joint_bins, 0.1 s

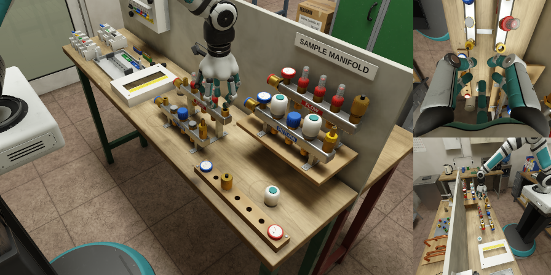R joints 17 31 100 1 48 35, 584 -162 220, 0 0 -100, 61 -79 0, 43, tips 0 -30 147, 28 -9 146, 18 23 147, -17 23 146, -27 -9 146. Torso joints 842. Base. Camera 93 -744 768, 45 59 -68, 78 -62 -2

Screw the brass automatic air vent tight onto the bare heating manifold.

132 128 130 129 125 108 69 128 128 128 128 128 128 128 128 128 128 128 128 128 128 128 128 128 128 128
